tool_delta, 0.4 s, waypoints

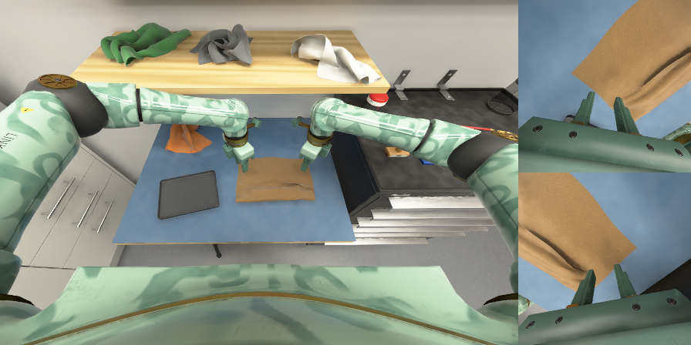R 169 502 348, -3 100 -5, 57 5 82, 34. L -61 503 346, 2 100 -5, 57 -5 -82, 35. Base. Head 0 58. Camera 1382, 0 85 53, 100 0 0

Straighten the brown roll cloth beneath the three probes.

R517518503487515553500 L518480503512514447500 B500500500
